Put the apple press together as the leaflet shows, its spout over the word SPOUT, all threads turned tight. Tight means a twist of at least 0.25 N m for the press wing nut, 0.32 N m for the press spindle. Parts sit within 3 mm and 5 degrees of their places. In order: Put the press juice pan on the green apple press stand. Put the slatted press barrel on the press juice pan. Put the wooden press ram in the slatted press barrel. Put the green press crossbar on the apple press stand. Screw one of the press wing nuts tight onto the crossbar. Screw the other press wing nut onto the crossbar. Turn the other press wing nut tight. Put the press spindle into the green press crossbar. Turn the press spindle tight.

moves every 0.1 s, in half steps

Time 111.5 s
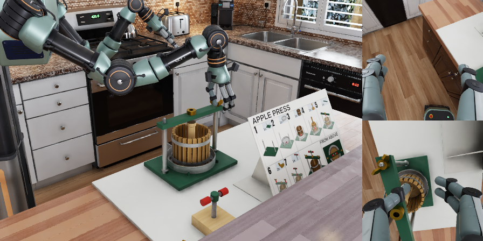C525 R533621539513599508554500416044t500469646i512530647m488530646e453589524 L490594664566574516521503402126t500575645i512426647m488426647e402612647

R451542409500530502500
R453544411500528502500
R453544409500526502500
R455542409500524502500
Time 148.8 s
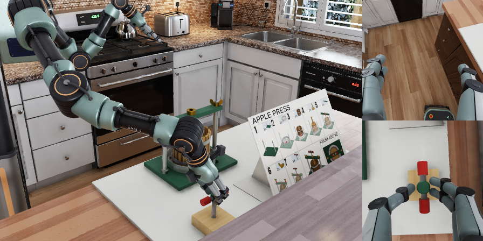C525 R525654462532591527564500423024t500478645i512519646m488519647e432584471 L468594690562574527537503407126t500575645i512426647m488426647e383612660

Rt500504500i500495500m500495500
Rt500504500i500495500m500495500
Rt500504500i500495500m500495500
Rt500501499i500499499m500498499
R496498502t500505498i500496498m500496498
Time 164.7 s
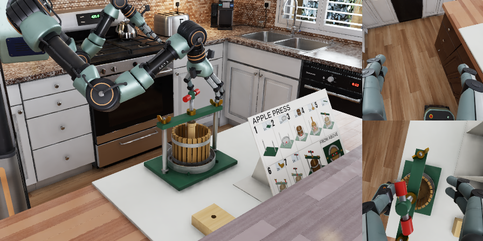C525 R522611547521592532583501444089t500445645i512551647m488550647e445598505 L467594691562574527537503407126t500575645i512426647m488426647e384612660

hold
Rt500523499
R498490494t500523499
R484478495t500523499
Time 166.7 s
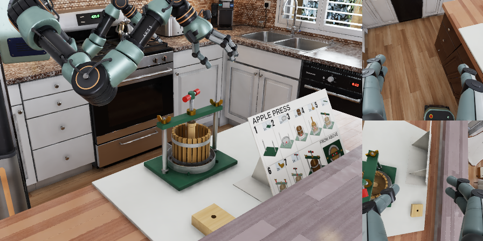C525 R530574519561579509567455440085t500448645i512551647m488550647e444580480 L468594690562574527537503407126t500575645i512426647m488426647e383612660

hold
R496498498
R496498498
hold
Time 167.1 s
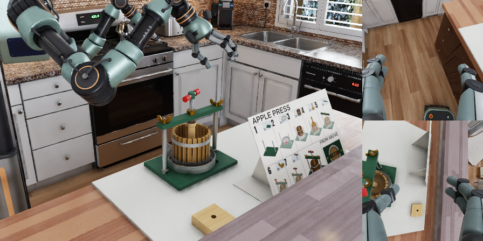C525 R530574519561579509567455440085t500448645i512551647m488550647e444580480 L468594690562574527537503407126t500575645i512426647m488426647e383612660

hold
hold
hold
hold
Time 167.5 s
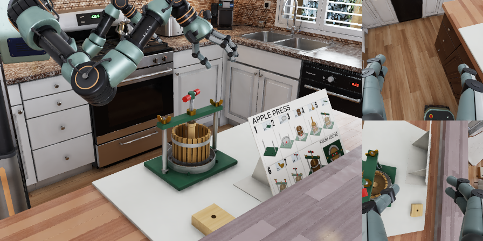C525 R530574519561579509567455440085t500448645i512551647m488550647e444580480 L468594690562574527537503407126t500575645i512426647m488426647e383612660

hold
hold
hold
hold
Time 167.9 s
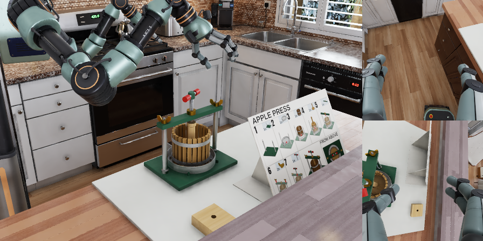C525 R530574519561579509567455440085t500448645i512551647m488550647e444580480 L468594690562574527537503407126t500575645i512426647m488426647e383612660

done
